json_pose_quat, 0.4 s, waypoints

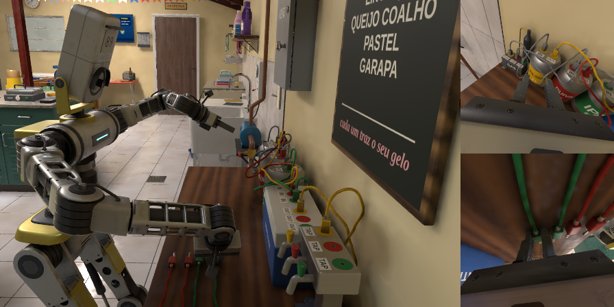R 499 -208 16, -14 55 -82, -97 -25 0, 17. L 474 328 254, 77 42 -48, 49 -87 1, 32. Base. Camera 619 -1019 553, -10 95 -28, 99 11 2
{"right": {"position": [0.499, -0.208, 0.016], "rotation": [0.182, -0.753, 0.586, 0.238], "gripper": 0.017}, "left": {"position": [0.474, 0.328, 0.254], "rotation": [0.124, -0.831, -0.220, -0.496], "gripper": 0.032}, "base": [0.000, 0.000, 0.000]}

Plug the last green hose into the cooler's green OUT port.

{"right": {"position": [0.497, -0.208, 0.030], "rotation": [0.187, -0.754, 0.584, 0.235], "gripper": 0.000}, "left": {"rotation": [0.122, -0.832, -0.216, -0.497]}}
